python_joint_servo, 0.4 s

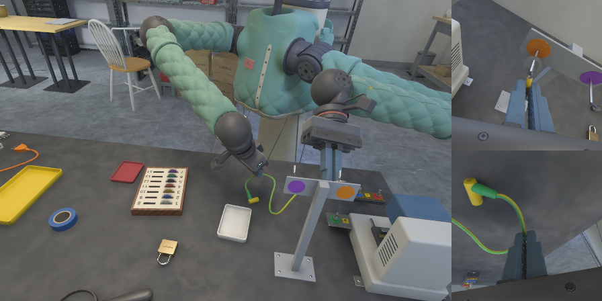R joints 103 -13 -106 75 -42 77 -97, 575 409 60, -49 5 -87, -11 -99 1, 3. L joints -18 85 33 128 42 -88 -94, 639 638 226, 63 52 -58, 73 -64 22, 6. Torso joints 509. Camera 1054 768 560, -56 -59 -58, -74 67 4
right.servo_j([1.795, -0.225, -1.855, 1.302, -0.736, 1.352, -1.699])
right.gripper.move(0.003)
left.servo_j([-0.310, 1.488, 0.570, 2.241, 0.740, -1.531, -1.641])
left.gripper.move(0.006)
torso.move(0.509)

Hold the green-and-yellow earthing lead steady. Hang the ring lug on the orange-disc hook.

right.gripper.move(0.000)
left.servo_j([-0.311, 1.491, 0.565, 2.234, 0.737, -1.522, -1.640])
left.gripper.move(0.000)
